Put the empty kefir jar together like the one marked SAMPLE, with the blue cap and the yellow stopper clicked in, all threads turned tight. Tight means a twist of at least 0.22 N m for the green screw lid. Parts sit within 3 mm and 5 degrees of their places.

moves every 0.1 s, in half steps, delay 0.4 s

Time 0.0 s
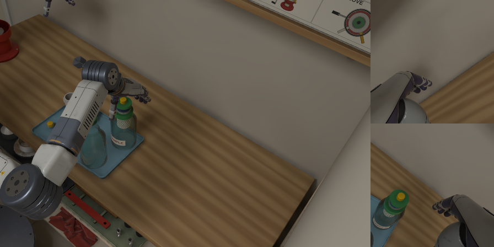C545 R472697460500600500559500581096t515488623i521606624m504606625r487607622l472604602e434672364 L400680561500600500441500419096t515512623i521394624m504394625r487393622l472396602e315674554

hold
B500496499
B500484496
B500469491
B500456487
B501447484
B501441483
B502442483
B503448485
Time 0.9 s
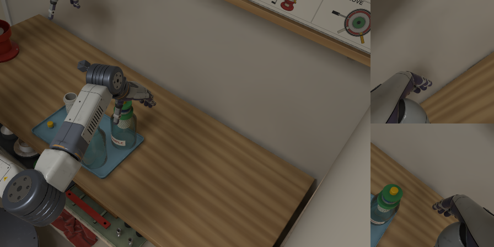C545 R478696453500600500560500580096t515488623i521606624m504606625r487607622l472604602e439672359 L408680556501600500440500420096t515512623i521394624m504394625r487393622l472396602e321674550

B502457488
B502470492
B502485496
hold
hold
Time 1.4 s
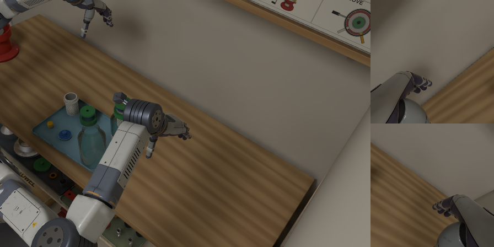C545 R505697425500600500565500576096t515488623i521606624m504606625r487607622l472604602e458672335 L441680532500600500435500424096t515512623i521394624m504394625r487393622l472396602e353674533

hold
hold
hold
hold
hold
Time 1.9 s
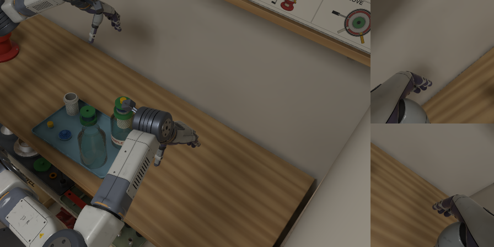C545 R508697421500600500566500576096t515488623i521606624m504606625r487607622l472604602e463672328 L446680528500600500435500424096t515512623i521394624m504394625r487393622l472396602e361674528

hold
hold
hold
hold
Lr500504501
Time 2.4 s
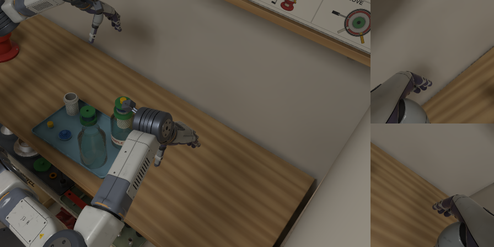C545 R509697420500600500566500575096t515488623i521606624m504606625r487607622l472604602e463672328 L446680528500600500434500424096t515512623i521394624m504394625r487393622l472396602e361674528

Li501500500m501500500r500524499l501512505
Li502500500m502500500r501558481l505543504
Lr502560455l507563481
Li502500500r503540449l506551455
Ll502524457
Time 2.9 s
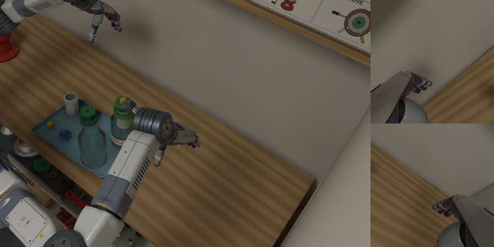C545 R509697420500600500566500575096t515488623i521606624m504606625r487607622l472604602e463672328 L446680528500600500434500424096t515512623i521394624m504394625r487395622l472396602e361674528

Lr501501488l500502476
Lr500500498l500500494
R497502500502500501500 L498504499t500492501i500511501m500508500r500500496l501499496
R492508504510502507500 L491516498500502500500t500488501i500515501m500512500
R486516505517504513500 L484528498500504500500t500487501i500514500m500512500
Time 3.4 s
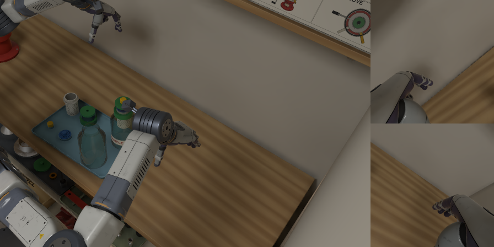C545 R509697420500600500566500575096t515488623i521606624m504606625r487607622l472604602e463672328 L446680528500600500434500424096t515512623i524395624m506394625r490460571l478462565e361674528

R478520509522504517500e508562486 L480536497500506500500t500488500i500511500m500512500l500500499
R471524511525504520500e490540477 L479540494500508500500t500493500i500505500m500511500
R467526513529506522500 L474546495500508500500t500494500i500504500m500505500
R469526511529506522500 L471550495500508500500t500498500i500501500
R471526511530506523500 L469554494499508502500t500490500i500505500m500503500r500499499l500500499
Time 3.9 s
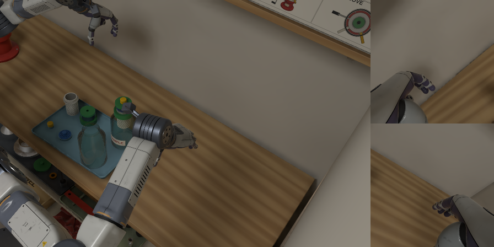C545 R506699421493599509567498574096t515488623i521606624m504606625r487607622l472604602e465678327 L444684527500600500433500426077t515500624i524410625m506406625r490460566l479461560e359677530

R471528511530506523500 L472554494499508502500t500499500i500501500m500501500r500499500l501500500
R473530509529506522500 L472552494500508500500t500491500i500505500m500506500r500499499l500500499
R473530509529506522500 L471552495500508500500t500502500i500499500m500501500r500500501l500500501
R471528511530506523500 L469554494499510502500
R470528512529506522500 L469554494499510502500i500497500e459532514
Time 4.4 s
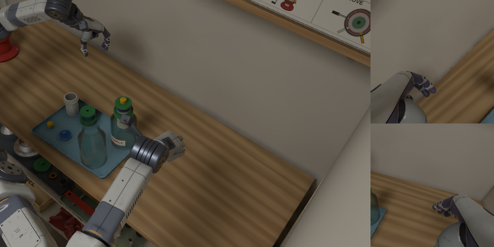C545 R498706426475590535572493570096t515488623i521606624m504606625r487607622l472604602e458681320 L437697526500600500428500431059t515490624i524417625m506414625r490460566l479461559e351686536

R470530512529506522500 L472552494500508500500e460530512
R471532511530506523500 L471552495500508500500
R471532511530506523500e488542483 L472554494500508500500
R469532511527506521500e491552488 L469554494499508502500
R462538516524506518500e493556490 L469552494499508502500
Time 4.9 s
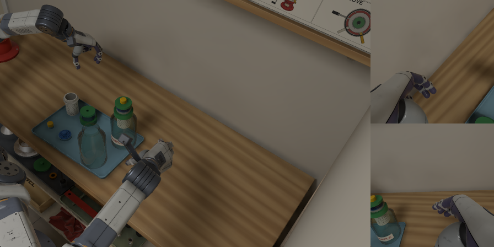C545 R489713430461571558577490563096t515488623i521606624m504606625r487607622l472604602e450682314 L429711524500600500422500437059t515490624i524416625m506416625r490460566l479461560e341696540

R453548522519504517500e498558493 L469552494500508500500
R440558529514502511500e504550498 L472552494500508500500
R430566532510502507500 L474552495500508500500
R428570535505502506500 L472548496500508500500
R429570534505500506500 L474542495500508500500
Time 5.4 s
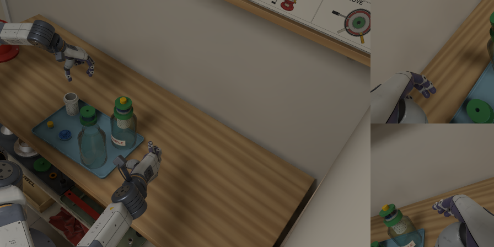C545 R480721434454546576582490556096t515488623i521606624m504606625r487607622l472604602e447693310 L421725523500600500418500443059t515490624i524416625m506416625r490460566l479461560e331705542

R433568532506500505500e530536520 L478538496500506500500
R438560528506500505500e544512531 L482532497500506500500
R450548522505500504500e550490533 L487526497
R468534516e543488533 L488520499499502502500
R485516506502500501500e522492517 L494510498
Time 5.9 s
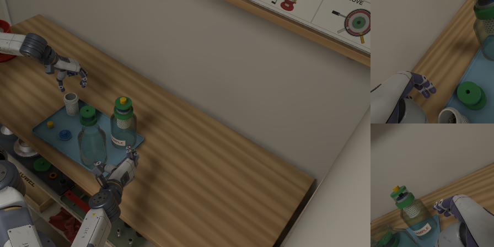C545 R462738443452536580584491554096t515488623i521606624m504606625r487607622l472604602e450703312 L414738521500600501414500449059t515490624i524416625m506416625r490460566l479461560e320712542

L498502499500502500500
hold
L500500500
R497502508 L499506502
R484504528 L500520503
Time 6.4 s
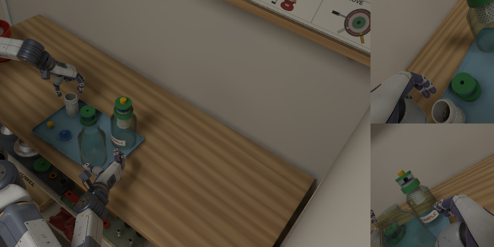C545 R453746447451532581584491554096t515488623i521606624m504606625r487607622l472604602e460704320 L411743521500600500413500451059t515490624i524416625m506416625r490460566l479461560e315715541

R472506546 L500532503
R465510559 L500534503
R465512559e568508592 L499526504
R472510546 L499514502
R480508530 Le497496500
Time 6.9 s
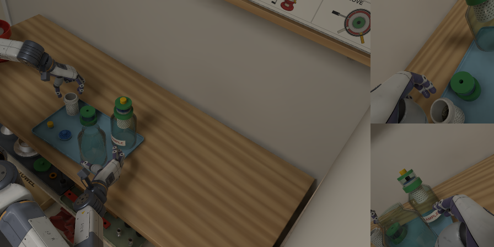C545 R450747451451532581584491554096t515488623i521606624m504606625r487607622l472604602e464703323 L411745521500600500412500452059t515490624i524416625m506416625r490460566l479461560e315716541

hold
R498502503
hold
hold
Rt500505501m500495500r500495500l500497502 Lt500495500i500505500m500505500
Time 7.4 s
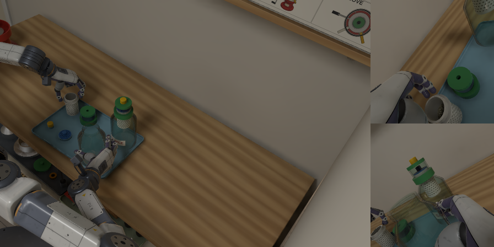C545 R443749462451532581584492554096t515488623i521606624m504606625r487607622l472604602e480704344 L411750521500600500412500452059t515490624i524416625m506416625r490460566l479461560e313718540

hold
Rm500495500r500495500l500497502 Lt500495500i500505500m500505500
Rt500506500m500495500r500495500l500496502 Lt500496500i500505500m500505500
Rt500506500m500495500r500495500 Lt500496500i500505500m501505500
Rt500502500m500495500r500495500l500497502 Lt500496500i500505500m501505500
Rt500504501i500498501m500499500r500499500 Lt500496500i500505500m500505500
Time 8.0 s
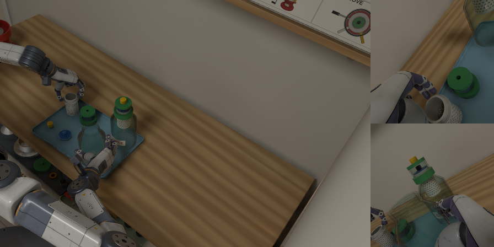C545 R443749463451532581584491554096t515492624i521606624m504603625r488603622l472602603e480704345 L411750521500600500412500452053t515487624i524419625m506419625r490460566l479461560e313718540

Rt500510502i500494502m500498500 Lt500501500i500505500m500501500
Rt500518502i500491502m500496500 Li500506500
Rt500521502i500491503m500495501 Lt500494499i500502499m500503499r500500499l500500499
Rt500521501i500491502m500493500r500499500l500501500 Lt501485498i499504499m500506498r500500497l500500497
Ri500493502m500492500 Lt502478496i499507498m500509497l501500497
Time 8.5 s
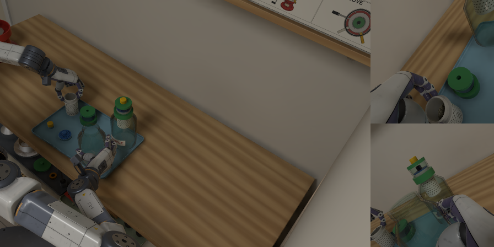C545 R443749463451532581584491554093t515494624i521606624m504599625r488596622l472597606e480704345 L411750521500600500412500452044t515484625i524425626m507424626r490460566l479461560e313718541

Ri500491503 L500500500t502481497r500500497
L500492500t502481497i499508499m500511497r500500497l501499497
L501476498
L506452492r500500497
L512434481t501482497r500500497l500500498
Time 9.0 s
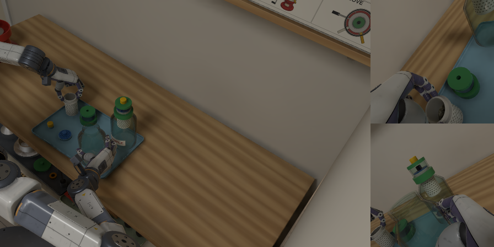C545 R443749462451532581584492554089t515497625i521603625m504599625r488597622l472596606e480704345 L411750521500600500412500452042t515483624i524427625m506425625r490460564l479461558e313718541

L520424465500502500500
L527422452i499510498m499507498r500499497l500500498
L531424443500504500500
L535430438e578454497
L536436434500504500500r499499498l500499499e580450491
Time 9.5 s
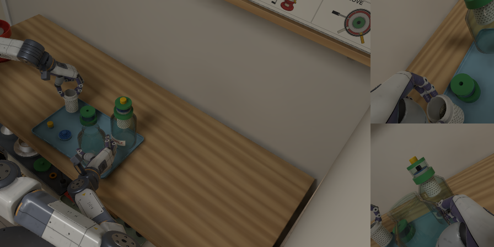C545 R443749463451532581584492554090t515496624i521604625m504598625r488596622l472597606e480704345 L412741519500600500412500452040t515482624i524426626m507428625r491460560l479460554e317714541

L538440431
L539446429500504500500
L541450428
L541454423500504500500t502483497r500498499l500499499e572436469
L543456422e568432464
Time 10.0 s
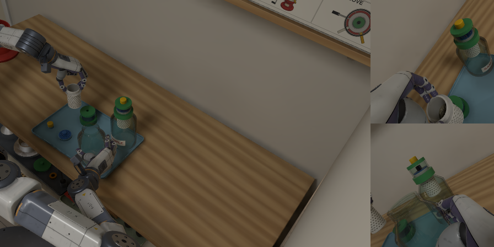C545 R443749463451532581584492554090t515496624i521604625m504598625r488596622l472597606e480704345 L420722504500600500411500454040t515482624i524426626m506428625r490459557l479460552e336703541

L541462421500502500500e566436457
Ri500492502m500494500 L542470419498504499500e557430453
L543482422e541420453
L537492432e540442455
L527502448500502500500
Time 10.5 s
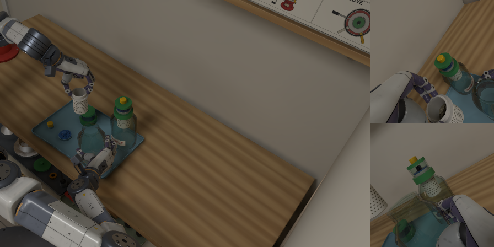C545 R443749463451532581584492554090t515496624i521604625m504598625r488596622l472597606e480704345 L431709485500600501410500457040t515482624i524426626m506428625r490457556l478458551e357689533

L518508466
hold
L502502497
hold
hold
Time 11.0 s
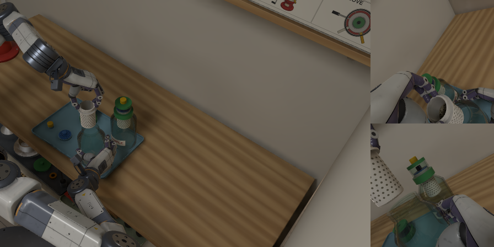C545 R443749462451532581584492554090t515495624i521604625m504597625r488596622l472597606e480704345 L441705466500600501409500459040t515482624i524426626m506428625r490457555l478458551e370674522

L496504505498500496500i498510498m501506499
L493510510495500494500
L495514509
L499518504
L500528500
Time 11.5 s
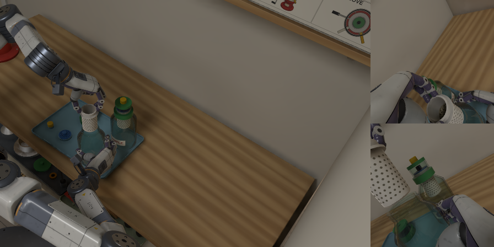C545 R443749463451532581584492554090t515495624i521604625m504597625r488596622l472597606e480704345 L442706464500600500409500459040t515482624i524426626m506428625r490457555l478458551e372674520

L500536500
L500546500
L500554500
L500552500
L500544500
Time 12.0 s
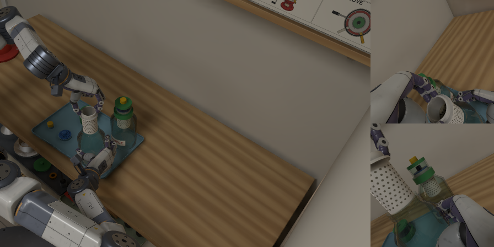C545 R443749462451532581584492554090t515495624i521604625m504597625r488596622l472597606e480704345 L442710465503600498409502459040t515482624i523426626m507428625r490457555l478458551e370678523

Ri500493502m500495500 L500530500e499508502
L498520499e499504502
L500510500
L500508500
hold
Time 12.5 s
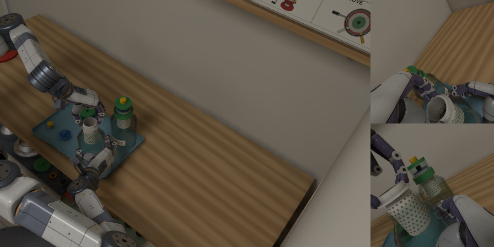C545 R443749463451532581584492554090t515495624i521604625m504597625r488596622l472597606e480704345 L442723465503600498409502459040t515482624i523426626m507428625r490457555l478458551e370685525

hold
Lt501491499i500505499m500503499
L500502500t500501500i500501500m500501500
Lt500502500i500498500m500498500
L499496502t500504500i499496500m500495500
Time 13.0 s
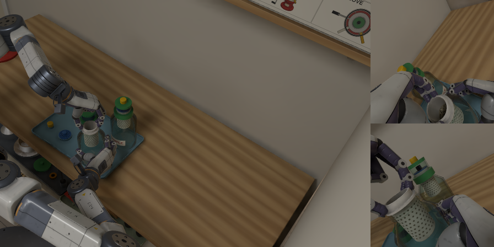C545 R443749463451532581584492554090t515495624i521604625m504597625r488596622l472597606e480704345 L442726465503600498409502459040t515482624i523426626m507428625r490457555l478458551e370686525

L491480505t500507500i500491500m500489501r500501502l500501501
L479466517r500504504l501503503
L456474534502502501500t500503500i500496500m500494500r500501505l501502506
L437494550502504501500m500499500r500501503l500501504
Ri500495502 L429520554499506502500t500499500r500500506l500500503
L431542553500506503500t500499500l500500502e413528547
L438558548r500501505
